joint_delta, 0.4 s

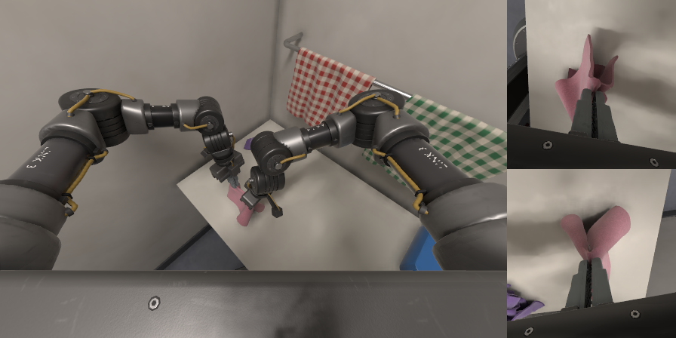R joints 79 4 -106 111 -70 -29 146, 405 3 150, 18 18 -97, -74 67 -2, 4. L joints 80 16 -101 91 -69 3 32, 465 71 151, -19 -18 -97, 74 -67 -2, 3. Torso joints 856. Base. Head 0 56. Camera 121 0 760, 56 0 -83, 0 -100 0

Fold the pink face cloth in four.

R512527509509513521432498 L501504515511496493553498 B500500500
